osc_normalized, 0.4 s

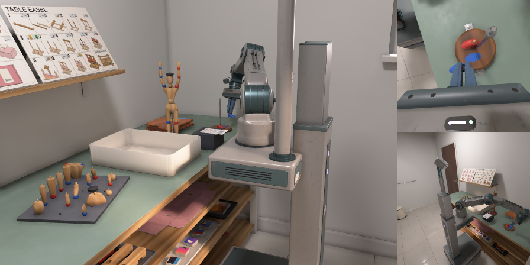R 373 -532 102, 7 40 -92, 98 -19 0, 5. Base. Camera -362 1367 564, 42 -86 -27, -90 -43 -3

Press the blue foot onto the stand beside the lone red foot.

[0.210, 0.059, -0.192, 0.000, 0.000, 0.000, 1.00, 0.000, 0.000, 0.000]
